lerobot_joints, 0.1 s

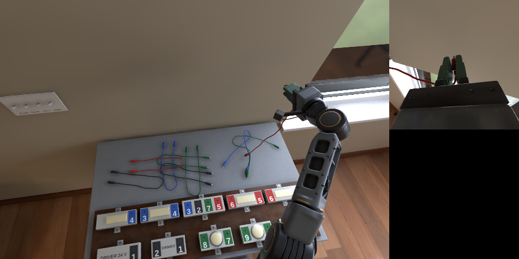R joints 35 23 49 53 53 21, 619 -248 501, 96 11 -27, 22 31 92, 11. Torso joints 405. Base. Camera 190 156 1003, 54 -11 -84, -16 -99 2
{"j1.pos": 35.3, "j2.pos": 23.1, "j3.pos": 48.6, "j4.pos": 53.4, "j5.pos": 53.2, "j6.pos": 21.2, "grip.pos": 12, "t1.pos": 404.6, "forward.pos": 0.0, "left.pos": 0.0, "turn_left.pos": 0.0}

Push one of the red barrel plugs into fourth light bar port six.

{"j1.pos": 35.4, "j2.pos": 23.8, "j3.pos": 46.8, "j4.pos": 52.8, "j5.pos": 54.0, "j6.pos": 22.2, "grip.pos": 0, "t1.pos": 404.6, "forward.pos": 0.0, "left.pos": 0.0, "turn_left.pos": 0.0}
